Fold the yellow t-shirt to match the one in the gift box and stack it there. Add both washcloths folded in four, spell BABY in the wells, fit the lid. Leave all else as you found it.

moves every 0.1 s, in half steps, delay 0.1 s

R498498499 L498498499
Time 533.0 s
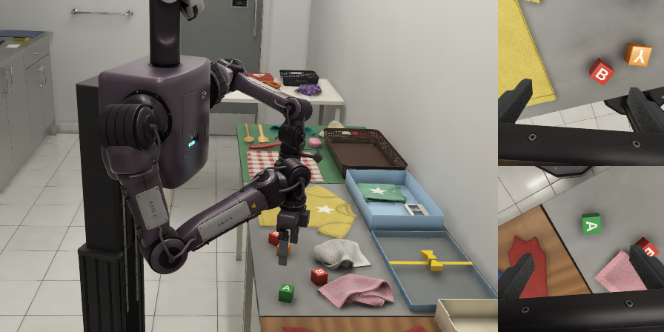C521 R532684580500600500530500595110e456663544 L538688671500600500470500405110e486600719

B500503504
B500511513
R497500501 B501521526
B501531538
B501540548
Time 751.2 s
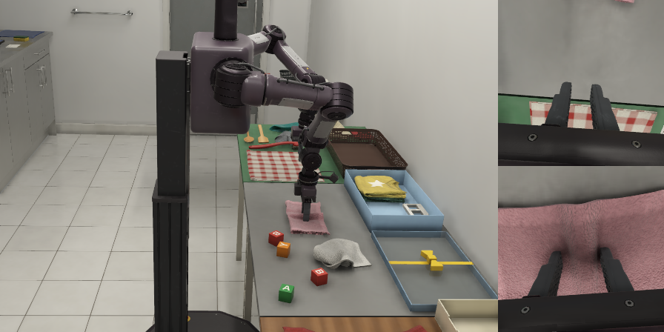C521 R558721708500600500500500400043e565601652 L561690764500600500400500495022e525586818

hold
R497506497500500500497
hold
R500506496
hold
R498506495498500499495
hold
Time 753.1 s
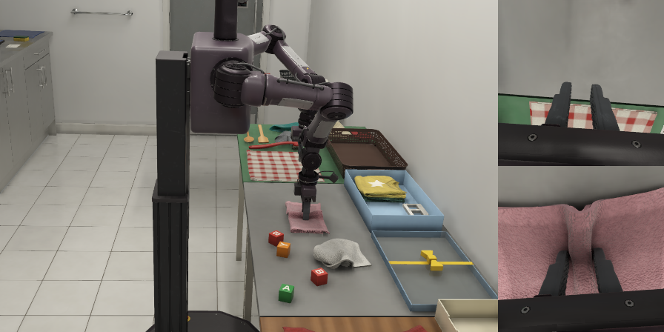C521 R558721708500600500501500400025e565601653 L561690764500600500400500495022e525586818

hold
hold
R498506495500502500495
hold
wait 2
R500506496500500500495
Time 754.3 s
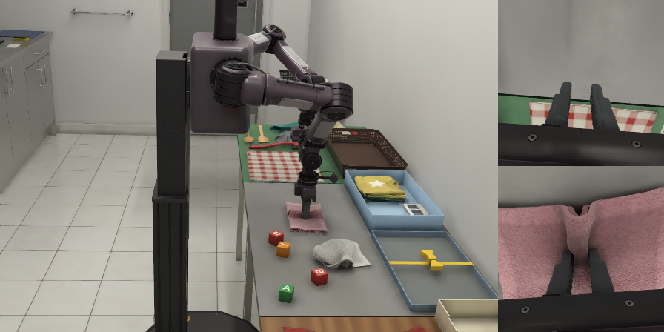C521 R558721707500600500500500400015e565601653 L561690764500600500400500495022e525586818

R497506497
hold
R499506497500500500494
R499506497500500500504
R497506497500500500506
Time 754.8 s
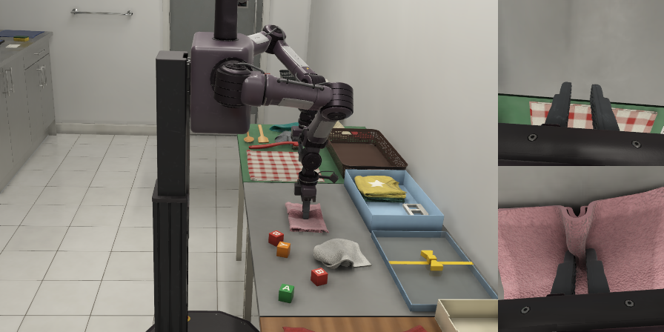C521 R558721707500600500500500400012e565601653 L561690764500600500400500495022e525586818

hold
R499506497500500500492
hold
hold
R497506497500498500497
hold
R497506497500500500500
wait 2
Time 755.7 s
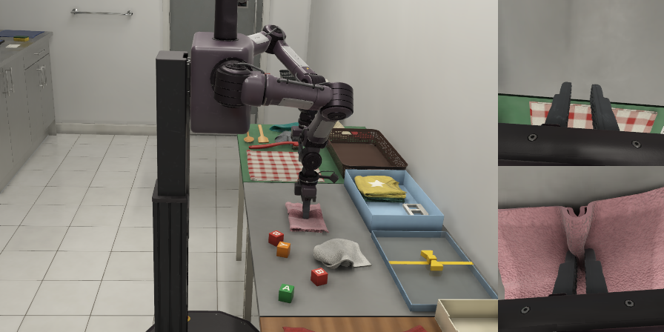C521 R559721708500600500500500400009e565601653 L561690764500600500400500495022e525586818

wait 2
R497492497
R498484495e502502486
R498482495e502504479
R498478495e502500486 L497498497
R497472497
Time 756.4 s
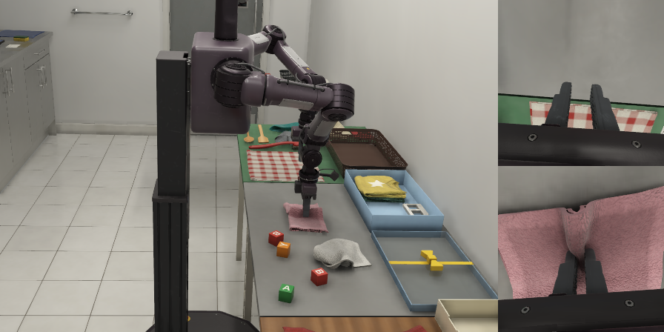C521 R558718707500600500500500400009e565601650 L561690764500600500400500495022e525586818

R498470499
R499464497502502501500
R502458496502506501500
R502456496500508500500
R502454496500508500500
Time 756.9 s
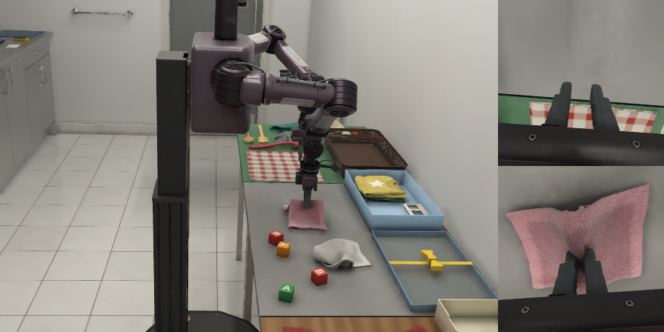C521 R559709707500600501498501400009e566596646 L561690764500600500400500495022e525586818

R501454498500508500500
R501454498500508500500
R501454498500508500500
R503456497500510500500
R508464497501518498500
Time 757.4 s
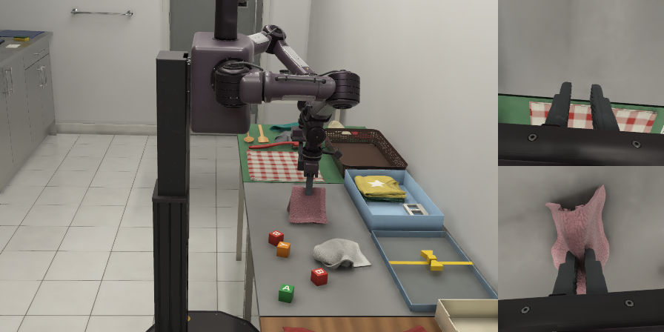C521 R560696707500600501490501400009e567590643 L561690764500600500400500495022e525586818

R517474496502526494500
R519478495503530493500
R519478497503532493500
R519478497503532493500
R519480497503532493500e499486497
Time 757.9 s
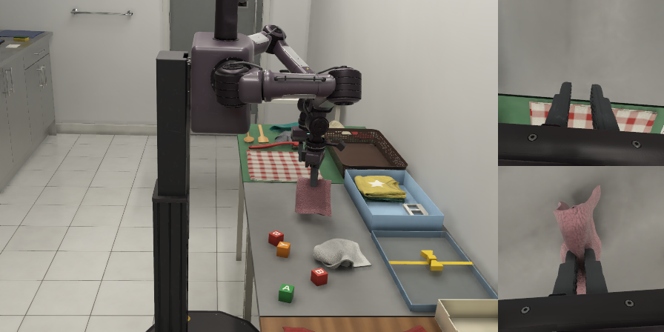C521 R564689706505600502468503405009e566587639 L561690764500600500400500495022e525586818

R519478497503532493500e498476499
R519478497503530493500e498480499
R519478495503530493500
R519478495503532493500
R519478495503532493500
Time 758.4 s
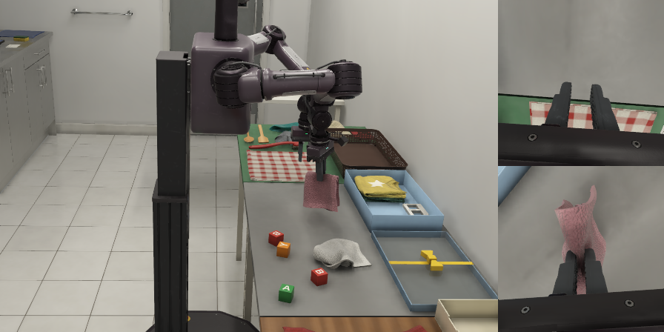C521 R570683706513599502443509419009e566582638 L560690764500600500400500495022e525586818

R519480495503532493500
R526484495506530492500
R529488497508530490500
R531492498510530491500
R531492498509530493500
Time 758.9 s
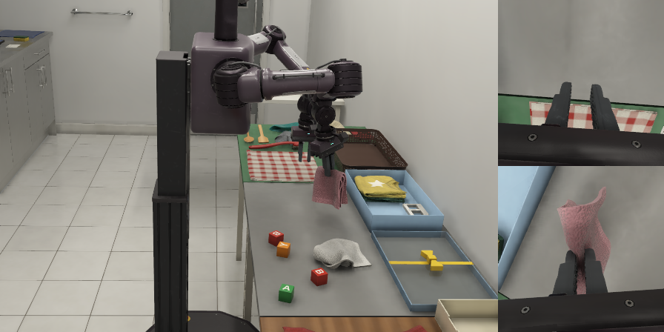C521 R577679705520598502423517439009e566582636 L561690764500600500400500495022e525586818

R533492498510530491500
R533492498508530490500
R531492498508530490500
R531490498510530491500
R532490496510530491500e500498500
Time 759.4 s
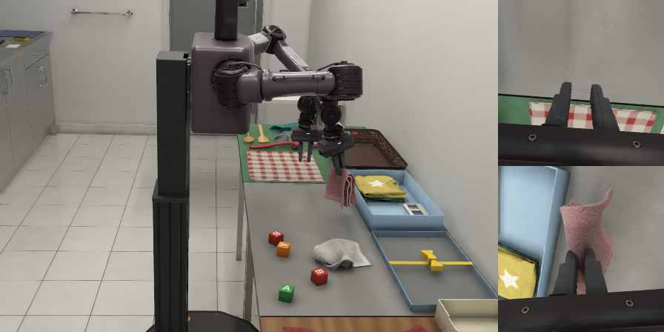C521 R586677705529596503411528464009e566583634 L561690764500600500400500495022e525586818

R532492496510530491500
R531492498508530490500
R529492497507528492500
R518494499507518494500
hold
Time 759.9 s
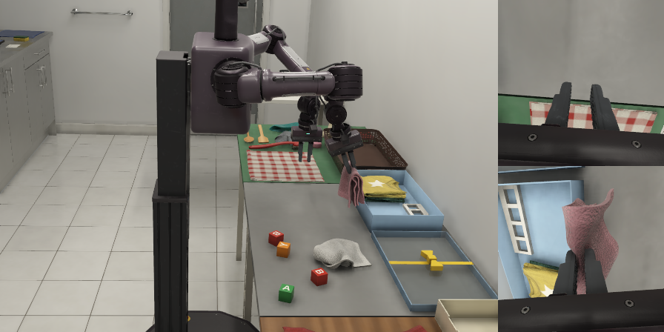C521 R596675705537593502407537494009e566584635 L561690764500600500400500495022e525586818

R497498497
R497498497500500500500
hold
hold
hold
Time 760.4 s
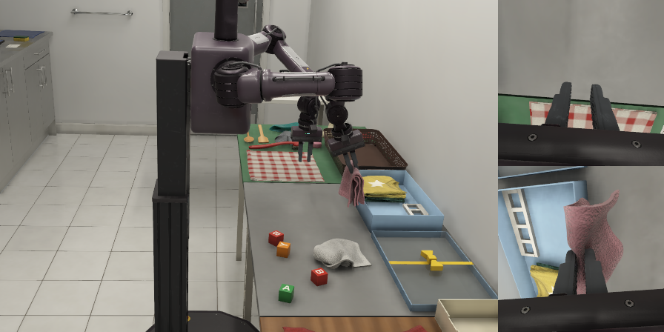C521 R596675704537593502407538495009e566584634 L560690764500600500400500495022e525586818

hold
hold
hold
hold
hold
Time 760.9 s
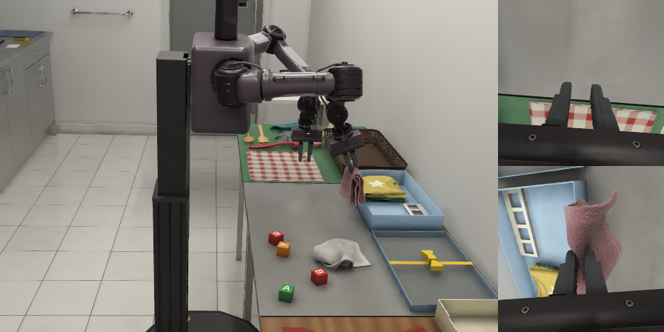C521 R596675705537593502407538495009e566584634 L561690764500600500400500495022e525586818

hold
hold
hold
hold
hold
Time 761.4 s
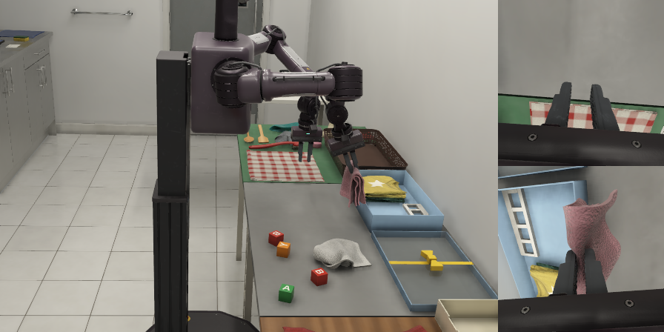C521 R596675705537593502407538495009e566584634 L561690764500600500400500495022e525586818

hold
hold
hold
hold
hold
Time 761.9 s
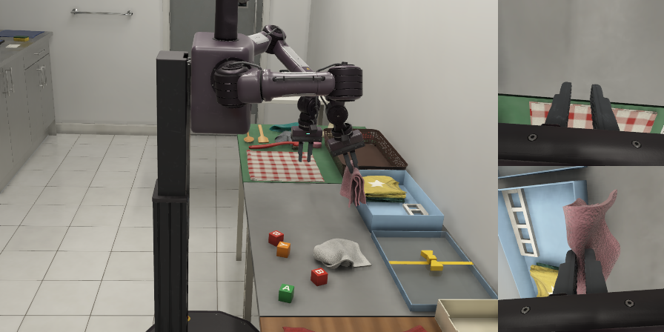C521 R596675705537593502407538495009e566584634 L561690764500600500400500495022e525586818

hold
hold
hold
hold
hold
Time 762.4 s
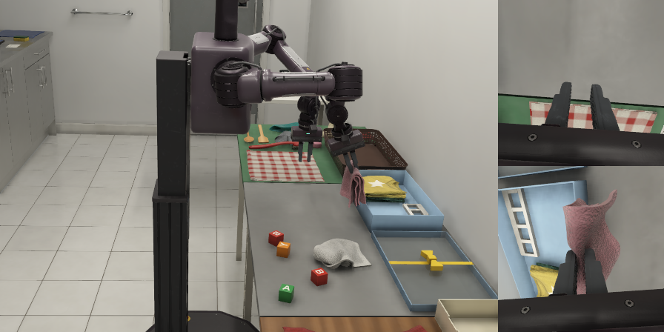C521 R596675705537593502407537495009e566584634 L561690764500600500400500495022e525586818

hold
R523496503500502496500
R547496511500502489500
R557496513501500487500
R557496513503500488500
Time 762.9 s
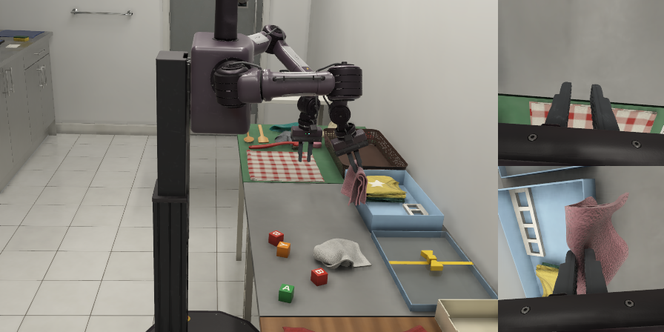C521 R601674706541591502409541495009e566584636 L560690764500600500400500495022e525586818

R557496513503500488500
R556496512501500487500e501502524
R556494512501502487500e501502529
R556494512501502487500e501504529
R556496512501500487500
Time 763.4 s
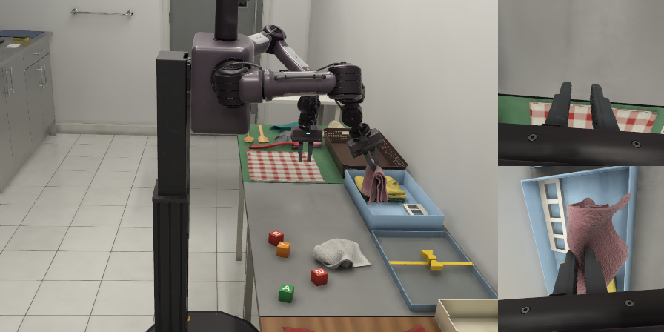C521 R619674710551586502414551496009e566585643 L561690764500600500400500495022e525586818

R556498512501500487500
R550506510502500490500
R545512507501500492500
R541516506501500492500
R541518506502500490500
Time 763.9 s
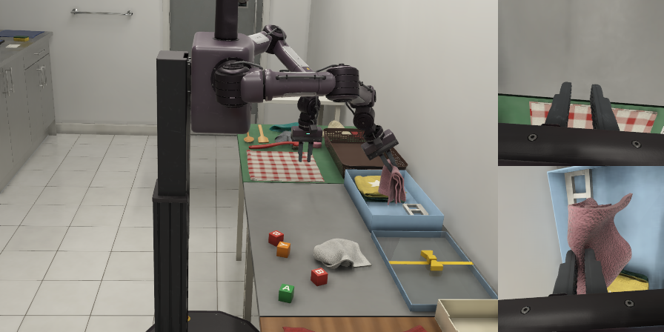C521 R633675713557582502418557496009e566588648 L561690764500600500400500495022e525586818

R543518507502500490500
R543518507501500492500
R543516507501500492500
R541518506500500489500
R543518507500500489500
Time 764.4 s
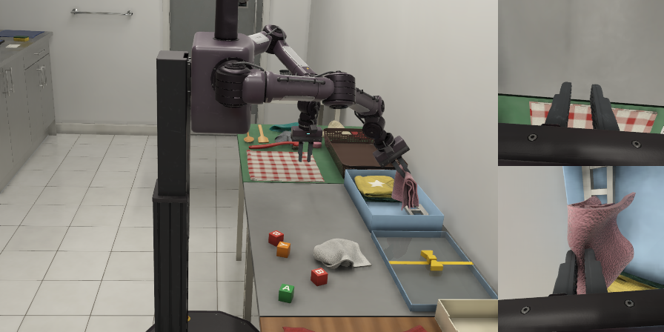C521 R646681716563577503423563496009e565596657 L561690764500600500400500495022e525586818

R541518506501500492500
R529518503500500494500
R519520501500500494500
R515522500
R514524497502500496500
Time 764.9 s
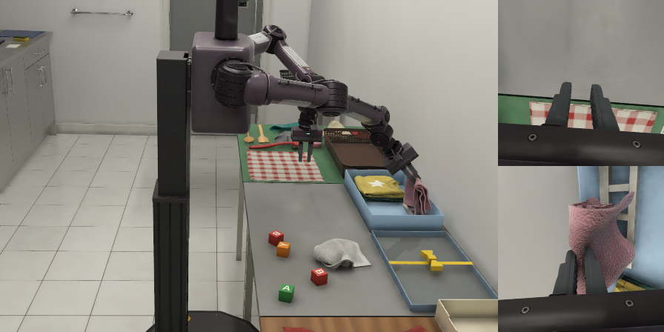C521 R655687718567574503426567496009e562603664 L561690764500600500400500495022e525586818

R516524498502500496500
R513522499502500496500e470550537
R495516496e489528506
R476514490500500500500
R469508492
